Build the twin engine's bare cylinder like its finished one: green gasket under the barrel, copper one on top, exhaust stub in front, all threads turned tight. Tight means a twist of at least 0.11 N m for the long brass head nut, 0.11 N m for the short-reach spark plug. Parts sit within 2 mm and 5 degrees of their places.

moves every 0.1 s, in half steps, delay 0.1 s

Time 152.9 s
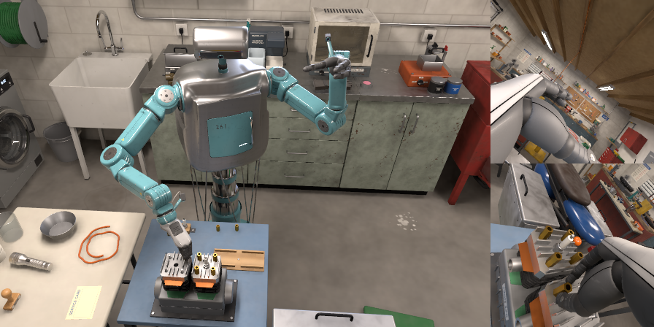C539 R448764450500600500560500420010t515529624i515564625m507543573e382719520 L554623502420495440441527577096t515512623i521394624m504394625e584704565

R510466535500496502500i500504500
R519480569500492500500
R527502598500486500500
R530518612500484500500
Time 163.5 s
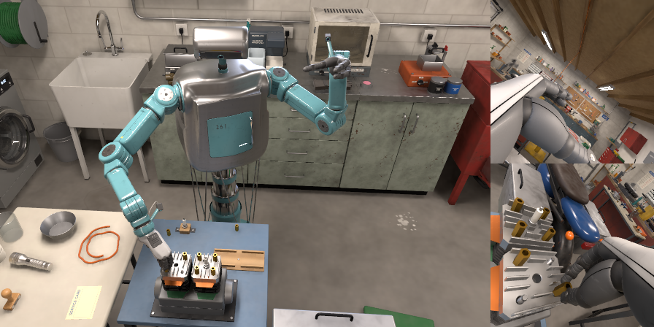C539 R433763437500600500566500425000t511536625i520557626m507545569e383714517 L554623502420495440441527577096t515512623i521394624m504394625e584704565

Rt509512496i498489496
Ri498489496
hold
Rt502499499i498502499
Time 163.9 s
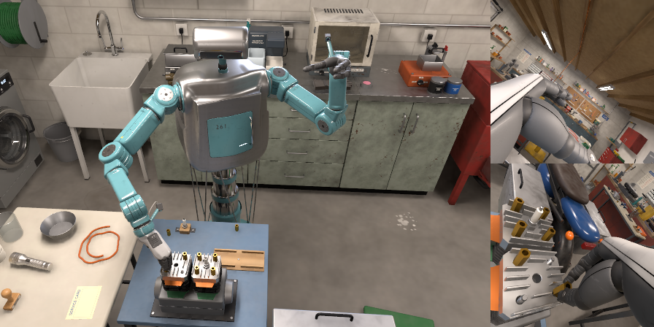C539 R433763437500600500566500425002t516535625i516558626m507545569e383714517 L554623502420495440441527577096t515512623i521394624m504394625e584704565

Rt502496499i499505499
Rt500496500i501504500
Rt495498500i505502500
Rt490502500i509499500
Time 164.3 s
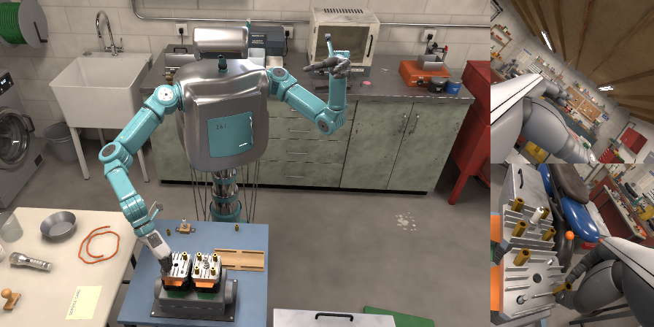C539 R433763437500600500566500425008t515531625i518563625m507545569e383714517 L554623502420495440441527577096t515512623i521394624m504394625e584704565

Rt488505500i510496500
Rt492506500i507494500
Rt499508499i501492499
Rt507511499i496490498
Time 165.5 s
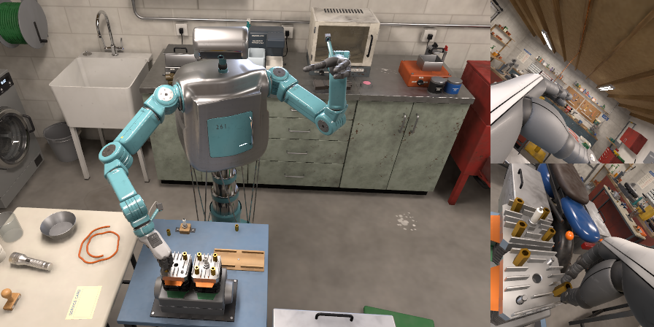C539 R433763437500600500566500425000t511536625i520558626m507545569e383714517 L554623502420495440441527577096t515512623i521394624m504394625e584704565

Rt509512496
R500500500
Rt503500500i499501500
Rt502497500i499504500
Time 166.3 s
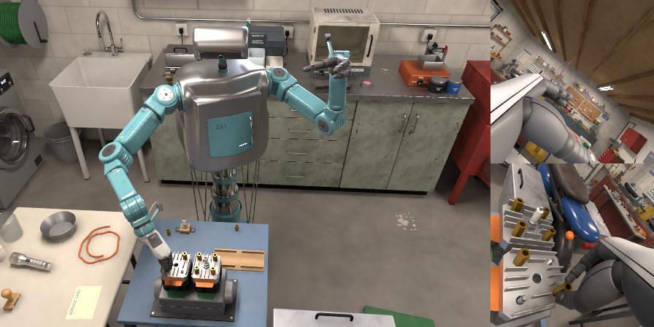C539 R433763437500600500566500425008t513531625i520563625m507545569e383714517 L554623502420495440441527577096t515512623i521394624m504394625e584704565

Rt490506500i509495500
Rt496507499i503493499
Rt504509499i498491498
Rt509511498i495489497
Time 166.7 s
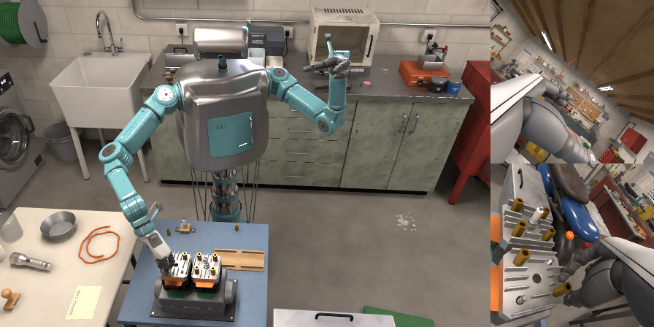C539 R433763437500600500566500425000t506538625i527555625m507545569e383714517 L554623502420495440441527577096t515512623i521394624m504394625e584704565

Rt510507499i495492498
Rt510507499
hold
Rt510509498i497492497
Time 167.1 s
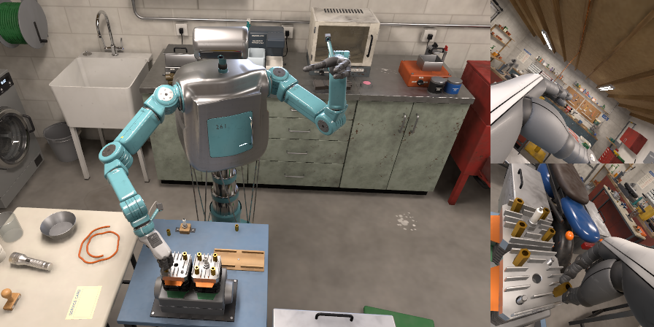C539 R433763437500600500566500425000t509537625i524556626m507545569e383714517 L554623502420495440441527577096t515512623i521394624m504394625e584704565

Rt509509497i496491496
Rt510510496
Ri496490496
Rt509512496
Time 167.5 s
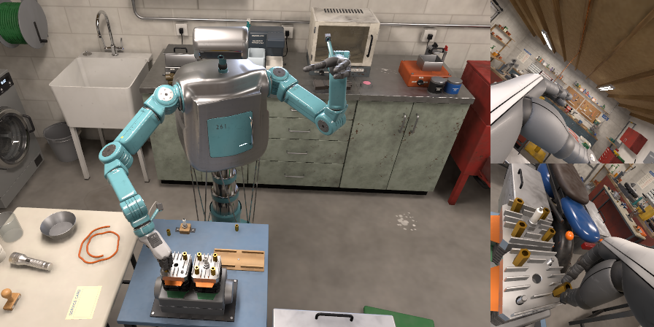C539 R433763437500600500566500425001t512535625i519558626m507545569e383714517 L554623502420495440441527577096t515512623i521394624m504394625e584704565

Rt508513496
Rt503501500i498501500
Rt503498499i499503499
Rt502497499i499505499
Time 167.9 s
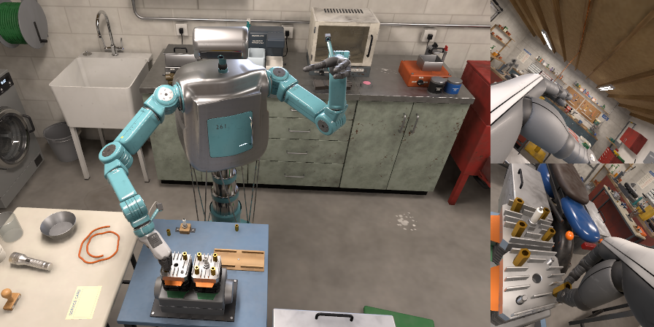C539 R433763437500600500566500425004t516533625i516560626m507545569e383714517 L554623502420495440441527577096t515512623i521394624m504394625e584704565

Rt499497499i501503499
R500500500t494499500i506501500
Rt489502500i510498500
Rt489505500i511495500
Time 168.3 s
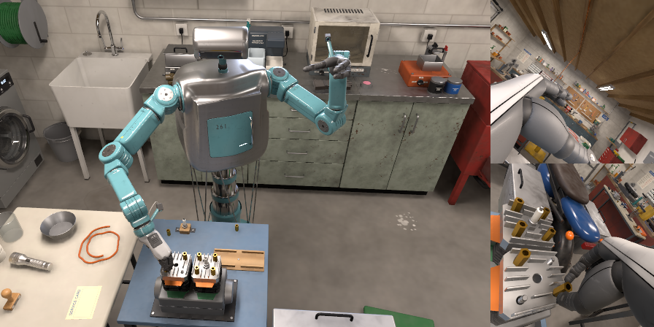C539 R433763437500600500566500425007t511532625i522562625m507545569e383714517 L554623502420495440441527577096t515512623i521394624m504394625e584704565

Rt494507500i506494500
Rt501509499i500492499
Rt507511499i495489498
Rt509511498i494489497
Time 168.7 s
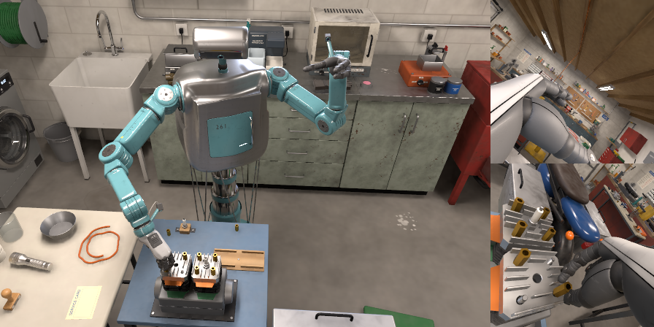C539 R433763437500600500566500425000t506539624i526554625m507545569e383714517 L554623502420495440441527577096t515512623i521394624m504394625e584704565

Rt510507499i496493497
Ri496493497
Rt510508498
Rt510509497i496492496
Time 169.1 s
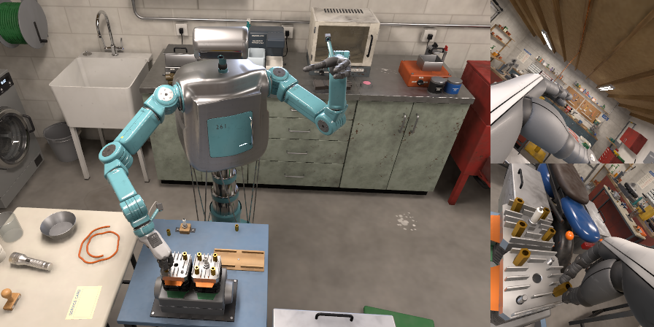C539 R433763437500600500566500425000t509537625i523556626m507545569e383714517 L554623502420495440441527577096t515512623i521394624m504394625e584704565

Ri496491496
Rt509511496i496490496
Rt509512496
Ri498489496
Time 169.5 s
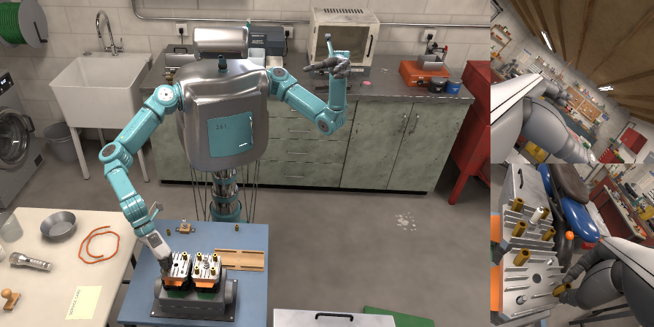C539 R433763437500600500566500425002t513535625i518558626m507545569e383714517 L554623502420495440441527577096t515512623i521394624m504394625e584704565

hold
Rt503499500i499502500
Rt502496499i499505500
Rt500497499i500504500
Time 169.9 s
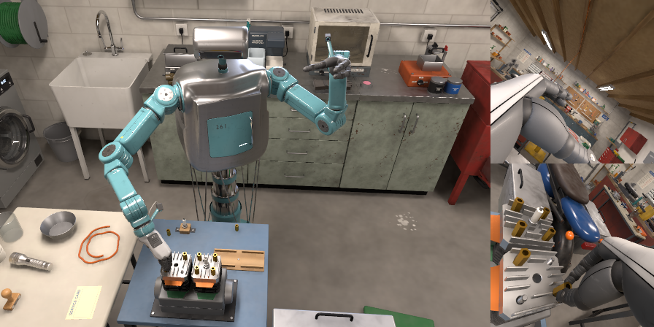C539 R433763437500600500566500425005t517533625i516561626m507545569e383714517 L554623502420495440441527577096t515512623i521394624m504394625e584704565

Rt496498500i504502500
Rt491501500i509499500
Rt489504500i511496500
Rt491506500i508495500
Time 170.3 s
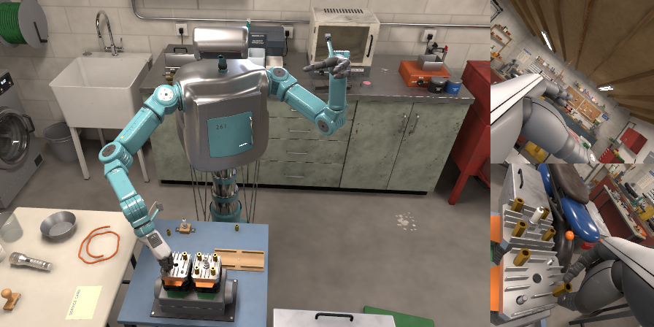C539 R433763437500600500566500425006t508533625i524561626m507545569e383714517 L554623502420495440441527577096t515512623i521394624m504394625e584704565

Rt498507500i502493499
Rt505510499i497490498
Rt509512498i494489497
Rt510507499i495492498
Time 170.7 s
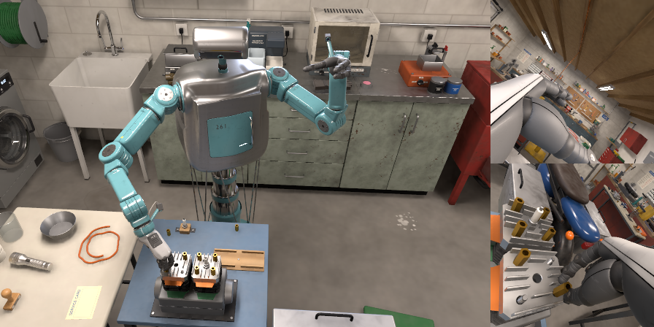C539 R433763437500600500566500425000t507539625i525554625m507545569e383714517 L554623502420495440441527577096t515512623i521394624m504394625e584704565

Ri496493497
Rt510508498
R500502500i497492496
Rt509510497i496491496
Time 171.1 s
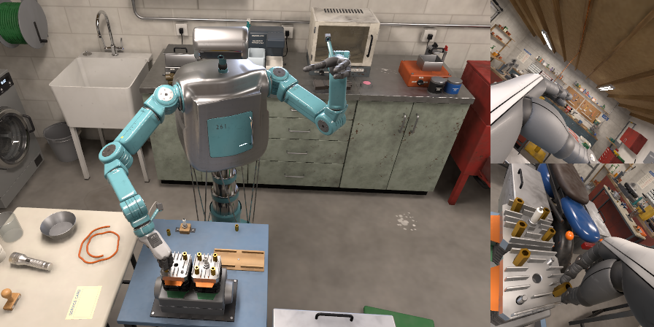C539 R433763437500600500566500425000t509537625i523557626m507545569e383714517 L554623502420495440441527577096t515512623i521394624m504394625e584704565

Rt509511496
Rt509511496i497490496
Rt509512496i498489496
hold
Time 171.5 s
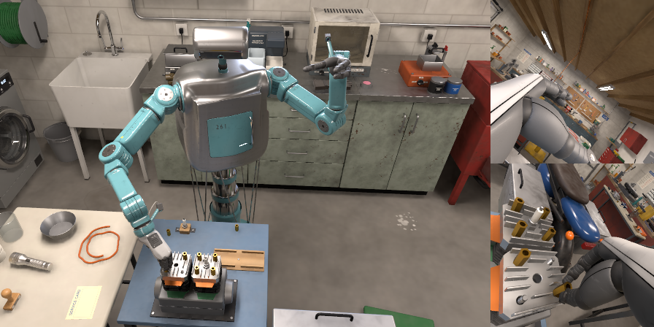C539 R433764437500600500566500425002t513535625i518558626m507545569e383714517 L554623502420495440441527577096t515512623i521394624m504394625e584704565

Rt504500500i498501500
Rt502498499i498504499
Rt501496499i499505499
Rt498497500i502503500
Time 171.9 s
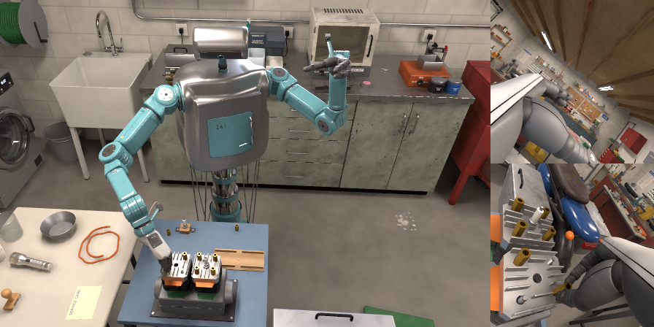C539 R433764437500600500566500425006t517532625i515562625m507545569e383714517 L554623502420495440441527577096t515512623i521394624m504394625e584704565

Rt493500500i507501501
Rt489503500i510497500
Rt489506500i510494500
Rt495507499i505494499
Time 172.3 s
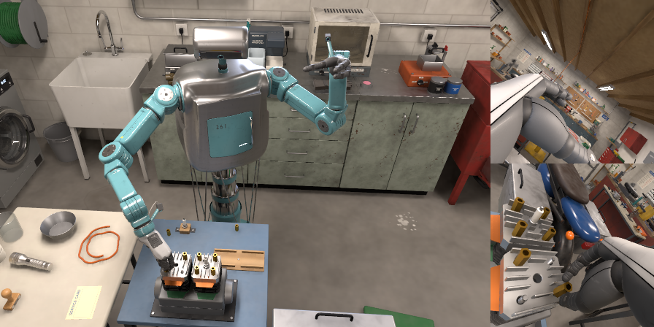C539 R433764437500600500566500425004t506534625i526560625m507545569e383714517 L554623502420495440441527577096t515512623i521394624m504394625e584704565

Rt503509499i499492498
Rt509511498i495489497
Rt509511498i495489497
Rt510507499i496493498
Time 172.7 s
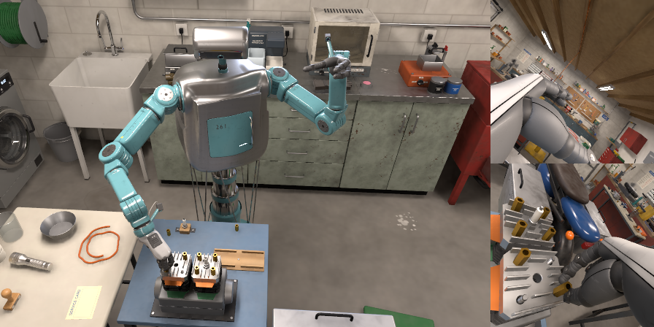C539 R433764437500600500566500425000t507539625i525555625m507545569e383714517 L554623502420495440441527577096t515512623i521394624m504394625e584704565

Ri496493497
Rt510508498
Rt510509497i496492496
Ri496491496
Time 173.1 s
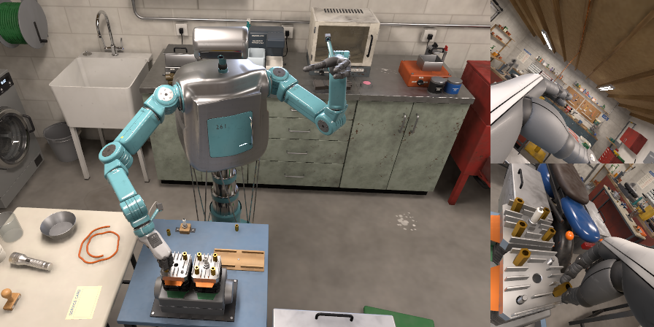C539 R433763437500600500566500425000t509537625i522557625m507545569e383714517 L554623502420495440441527577096t515512623i521394624m504394625e584704565

Rt510511496i496490496
hold
Rt508513496
Ri500489496
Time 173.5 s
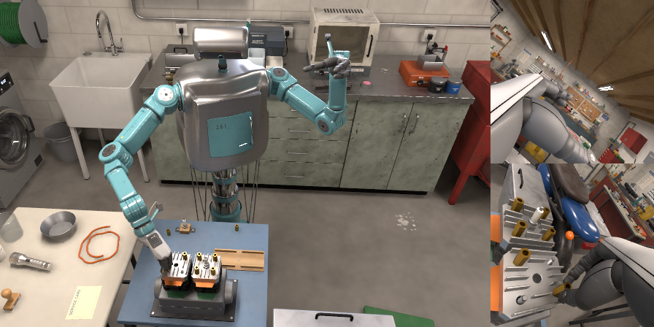C539 R433764437500600500566500425002t514535625i517558625m507545569e383714517 L554623502420495440441527577096t515512623i521394624m504394625e584704565

Rt503499500i498502500
Rt502496499i498505500
Rt500496499i500504500
Rt495498500i505502500
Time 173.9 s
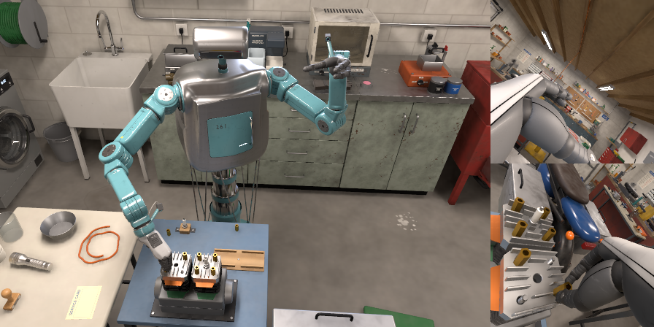C539 R433764437500600500566500425007t516532625i516562625m507545569e383714517 L554623502420495440441527577096t515512623i521394624m504394625e584704565

Rt490502500i509499500
Rt489505500i511496500
Rt493507500i507494500
Rt500508500i501493499
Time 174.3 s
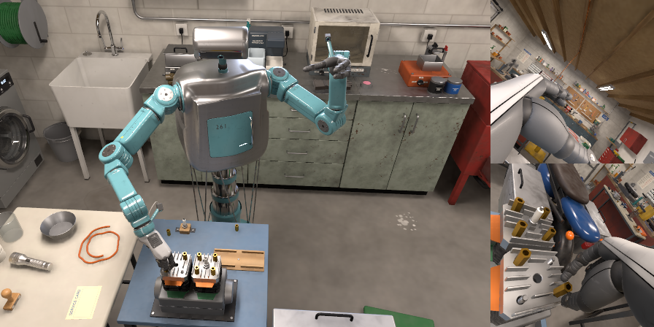C539 R433764437500600500566500425002t505535625i527559626m507545569e383714517 L554623502420495440441527577096t515512623i521394624m504394625e584704565

Rt506510499i496490498
Rt509511498i494489497
Rt510507499i496492498
Ri497493497
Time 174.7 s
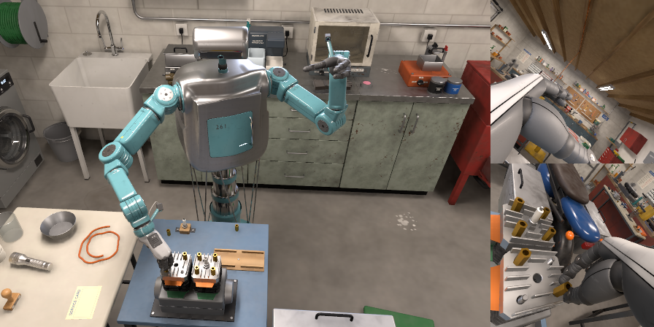C539 R433764437500600500566500425000t507539625i524555626m507545569e383714517 L554623502420495440441527577096t515512623i521394624m504394625e584704565

Rt510508498i497492496
R500502500t509509497i496492496
Rt510510496i496491496
Ri496490496
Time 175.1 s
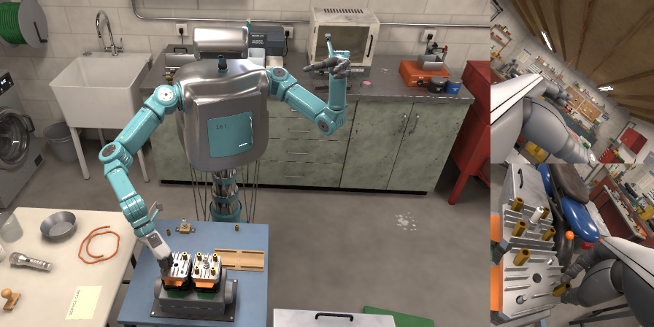C539 R433764437500600500566500425000t511536625i521557626m507545569e383714517 L554623502420495440441527577096t515512623i521394624m504394625e584704565

Rt509512496
Ri498489496
hold
Rt503500500i498501500
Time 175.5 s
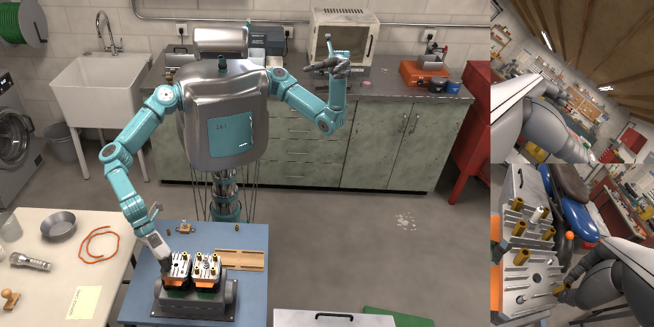C539 R433764437500600500566500425002t515535625i516558626m507545569e383714517 L554623502420495440441527577096t515512623i521394624m504394625e584704565

Rt502497499i499504499
Rt502496499i500505499
Rt497498499i503503500
Rt492500500i508500501
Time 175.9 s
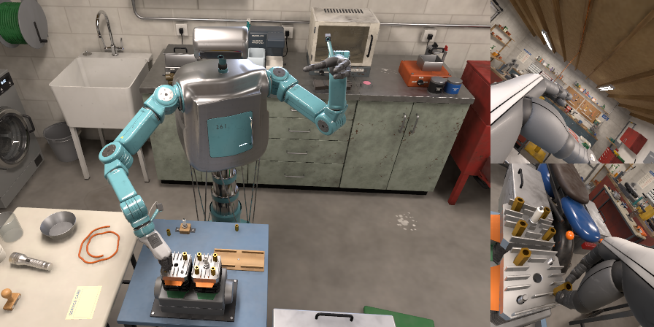C539 R433764437500600500566500425008t516531625i516563625m507545569e383714517 L554623502420495440441527577096t515512623i521394624m504394625e584704565

Rt488504500i510496500
Rt490506500i509494500
Rt496507500i503494499
Rt504509499i498491498
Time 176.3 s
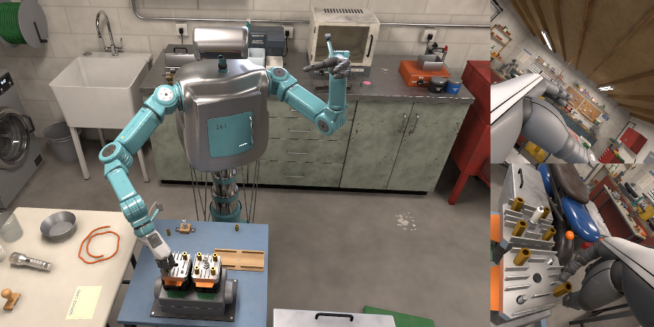C539 R433764437500600500566500425000t504536625i527558625m507545569e383714517 L554623502420495440441527577096t515512623i521394624m504394625e584704565

Rt509511498i495489497
Rt511507499
hold
Ri496492497
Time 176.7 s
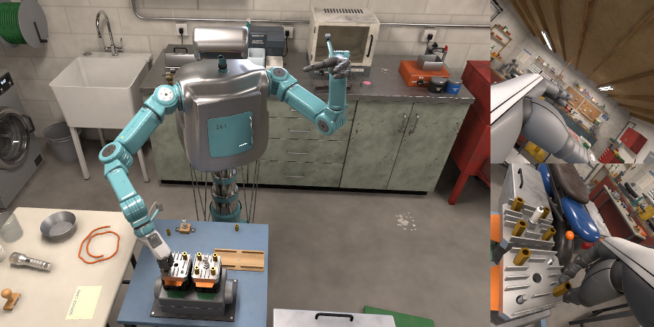C539 R433764437500600500566500425000t508538625i525555625m507545569e383714517 L554623502420495440441527577096t515512623i521394624m504394625e584704565

Rt509508498
Rt509509497i495491496
Rt510510497
Rt510511496i496490496
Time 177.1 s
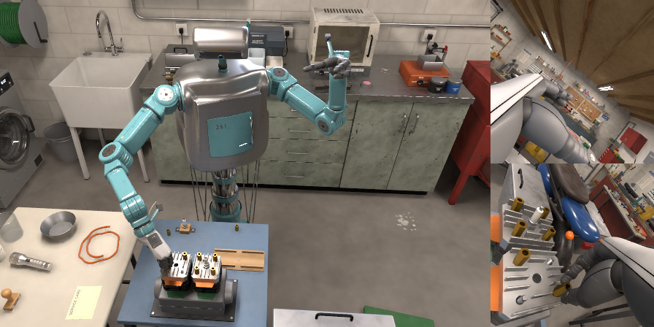C539 R433764437500600500566500425000t510536625i521557626m507545569e383714517 L554623502420495440441527577096t515512623i521394624m504394625e584704565

hold
Rt508513496i498489496
Rt504501499i498501499
Rt503498499i499503499
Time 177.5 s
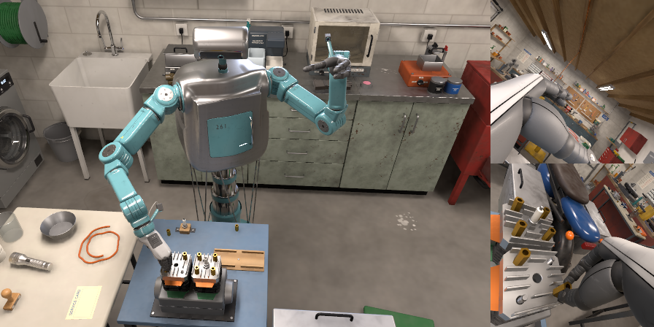C539 R433764437500600500566500425003t515534625i516559626m507545569e383714517 L554623502420495440441527577096t515512623i521394624m504394625e584704565

Rt502496500i499505500
Rt499497500i501503500
Rt494499500i506501500
Rt489503500i510498500
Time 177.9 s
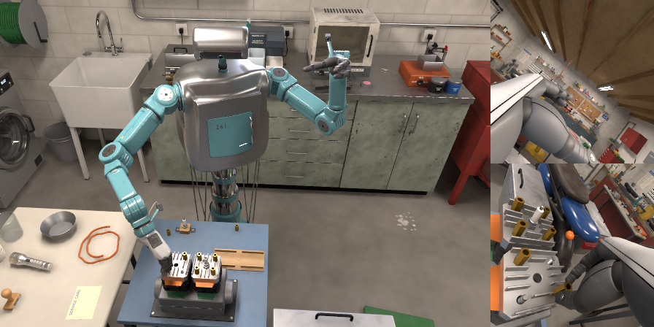C539 R433764437500600500566500425008t515531625i518563625m507545569e383714517 L554623502420495440441527577096t515512623i521394624m504394625e584704565

Rt489506500i511495500
Rt494507500i506494500
Rt501508499i500492499
Rt507511498i495489497
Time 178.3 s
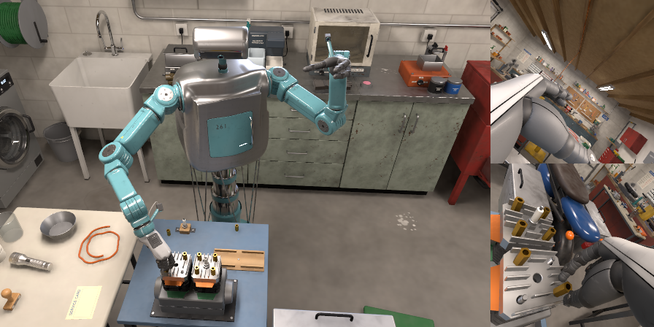C539 R433764437500600500566500425000t505538625i527556625m507545569e383714517 L554623502420495440441527577096t515512623i521394624m504394625e584704565

Rt509511498i494489497
Rt510506499i496493497
Rt510507499
Rt510508498i497492497
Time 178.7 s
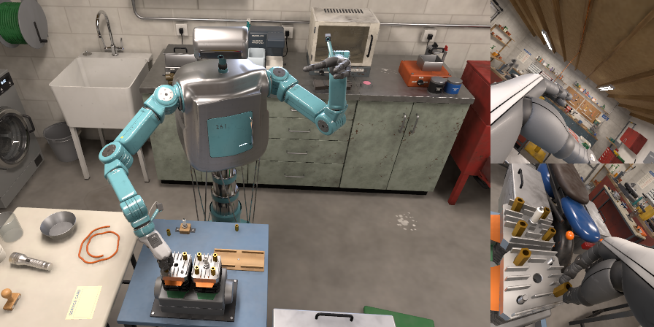C539 R433764437500600500566500425000t508538625i524556625m507545569e383714517 L554623502420495440441527577096t515512623i521394624m504394625e584704565

Rt510509497i496492496
Ri496491496
Rt510510496i496490496
Rt509511496i496489496
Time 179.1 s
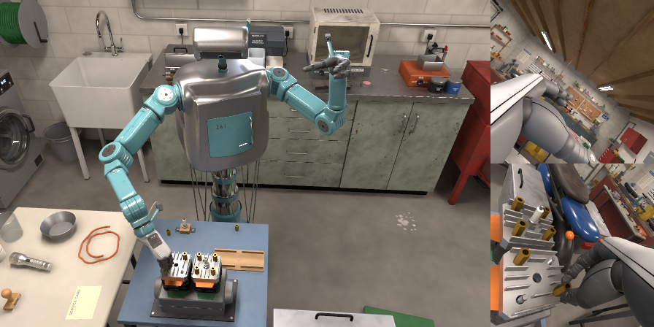C539 R433764437500600500566500425000t511536625i520558625m507545569e383714517 L554623502420495440441527577096t515512623i521394624m504394625e584704565

Rt508512496
Rt507513496
Rt502499500i499502500
Rt502496500i500505500
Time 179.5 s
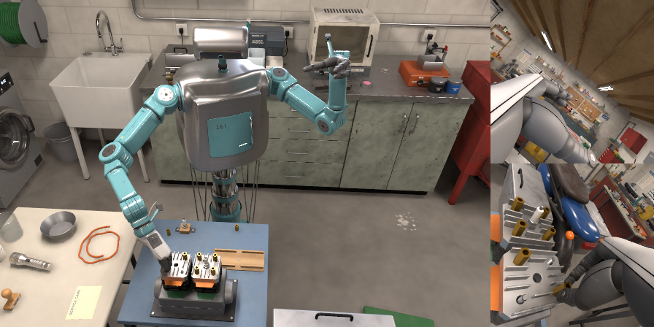C539 R433764437500600500566500425003t516534625i516559626m507545569e383714517 L554623502420495440441527577096t515512623i521394624m504394625e584704565

Rt500497500
Rt496498500i504502500
Rt491501499i509499500
Rt489504499i511496500
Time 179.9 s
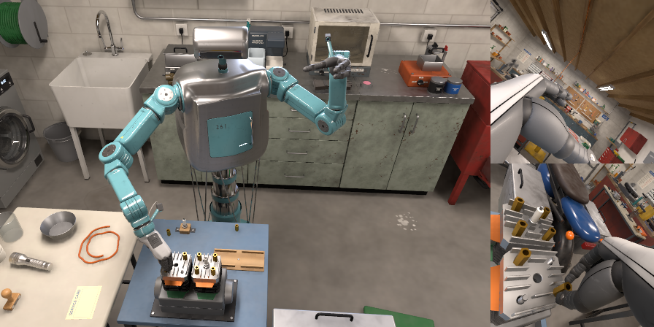C539 R433764437500600500566500425008t512531625i520563626m507545569e383714517 L554623502420495440441527577096t515512623i521394624m504394625e584704565

Rt491506500i508494500
Rt498507500i502493499
Rt505510499i496491498
Rt509512498i494489497
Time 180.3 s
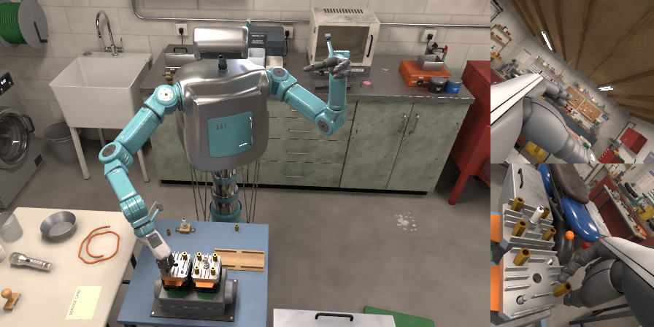C539 R433764437500600500566500425000t506539625i526555625m507545569e383714517 L554623502420495440441527577096t515512623i521394624m504394625e584704565

Rt510507499i496492498
Ri497493497
R500502500t510508498i497492496
Ri496492496
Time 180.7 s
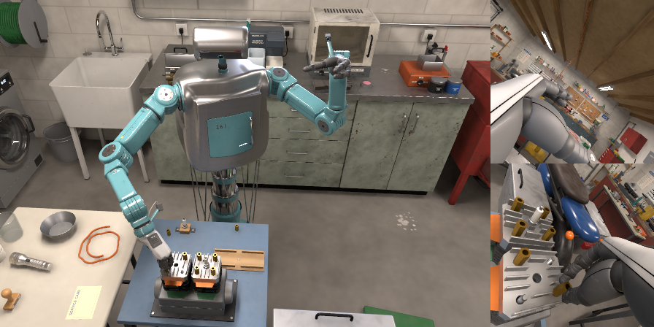C539 R433764437500600500566500425000t509538625i524556626m507545569e383714517 L554623502420495440441527577096t515512623i521394624m504394625e584704565

Rt510509497i496491496
Rt510510496i496491496
Ri496490496
hold
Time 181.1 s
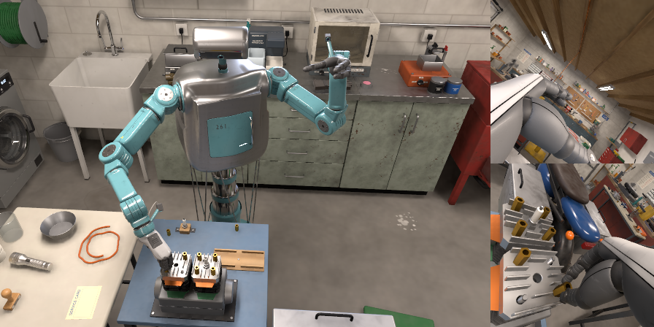C539 R433764437500600500566500425002t513535625i519558625m507545569e383715517 L554623502420495440441527577096t515512623i521394624m504394625e584704565

Rt508513496
Rt503501500i499501500
Rt502498500i499504500
Rt501496500i499504500
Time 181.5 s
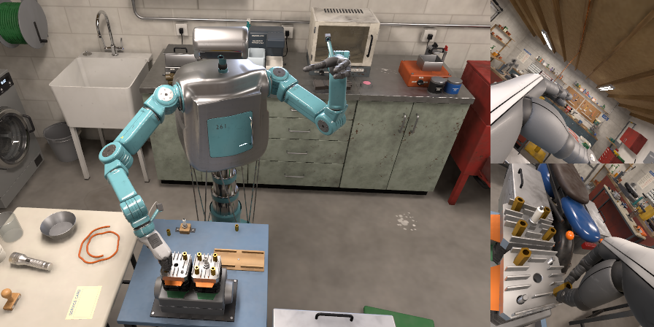C539 R433764437500600500566500425005t516533625i516561626m507545569e383715517 L554623502420495440441527577096t515512623i521394624m504394625e584704565

Rt498497499i502503500
Rt493499499i507501500
Rt489503500i510497500
Rt489506500i510495500
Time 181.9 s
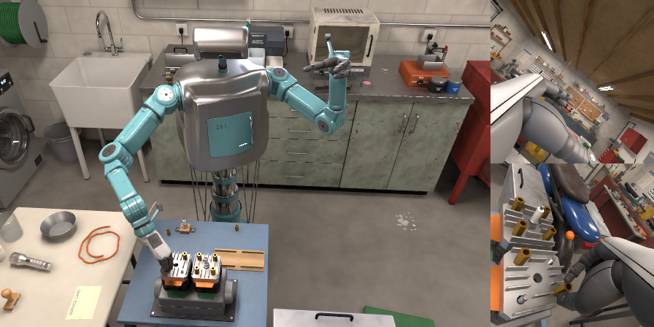C539 R433764437500600500566500425007t510532625i523562626m507545569e383715517 L554623502420495440441527577096t515512623i521394624m504394625e584704565

Rt495507500i505494500
Rt503509499i499492498
Rt509511499i495489497
Rt509511498i495489496
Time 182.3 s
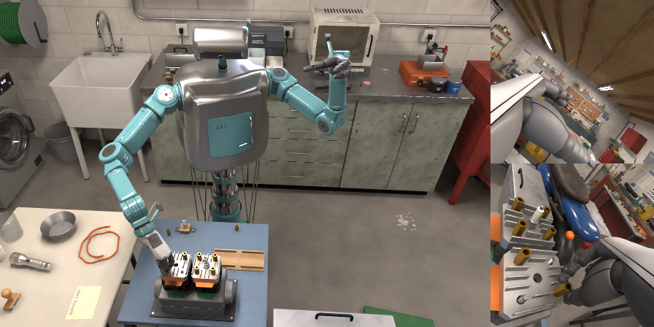C539 R433764437500600500566500425000t507539625i526555625m507545569e383715517 L554623502420495440441527577096t515512623i521394624m504394625e584704565

Rt510507499i496493498
Ri496493497
Rt510507498i496492497
Rt510509497i496491496
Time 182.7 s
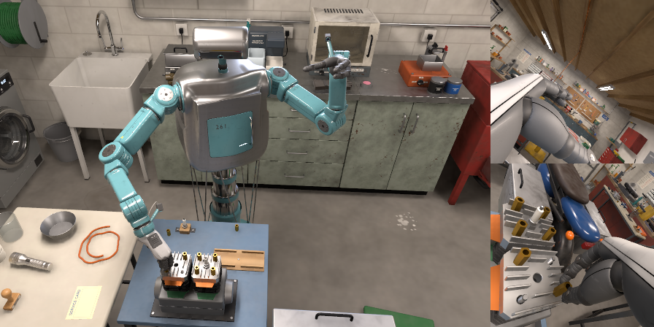C539 R433764437500600500566500425000t509537625i523556626m507545569e383715517 L554623502420495440441527577096t515512623i521394624m504394625e584704565

Rt510510496i496491496
Ri496490496
Rt509512496
hold
